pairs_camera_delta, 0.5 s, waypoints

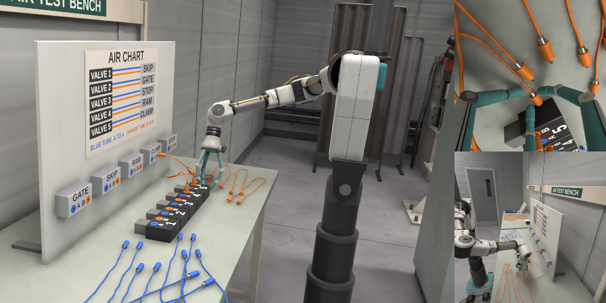R -88 138 1715, -15 97 -18, 37 -12 -92, 27, tips 0 -19 199, 17 10 200, -17 10 199. Base. Camera 607, 7 -96 -26

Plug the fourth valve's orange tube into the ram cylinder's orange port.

position x=+0 y=+5 z=+2 rotation rx=+0.1 ry=+0.0 rz=+0.1 grip=-9 thumb thumb_x=+0 thumb_y=+5 thumb_z=+0 index index_x=-5 index_y=-3 index_z=-1 middle middle_x=+4 middle_y=-2 middle_z=+0 | base forward=+0 left=+0 turn_left=+0.0
